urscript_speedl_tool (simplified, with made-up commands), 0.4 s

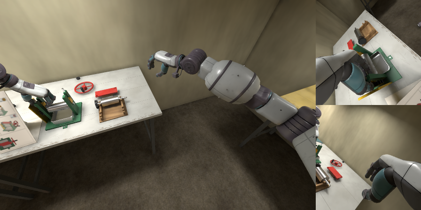R -17 396 629, -40 84 36, -61 -54 58, 38, tips 21 29 153, 33 88 155, 9 87 154. L -658 521 481, -36 93 8, -86 -30 -41, 24, tips 21 -35 154, 33 -78 154, 10 -81 154. Base. Head 0 48. Camera 659, 0 74 67, 100 0 0

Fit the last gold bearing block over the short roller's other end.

right: speedl(in_tool([0.000, 0.000, 0.000, 0.00, 0.00, 0.00]), a=5)
right: rq_move(172)
right: set_thumb([0.000, 0.000, 0.000])
right: set_index([0.000, 0.000, 0.000])
right: set_middle([0.000, 0.000, 0.000])
left: speedl(in_tool([-0.023, 0.030, -0.098, 0.00, 0.00, 0.00]), a=5)
left: rq_move(197)
left: set_thumb([-0.003, -0.001, 0.000])
left: set_index([0.001, 0.003, -0.003])
left: set_middle([-0.002, 0.000, 0.000])
set_base([0.000, 0.000, 0.000])
set_head([0.00, 0.00])
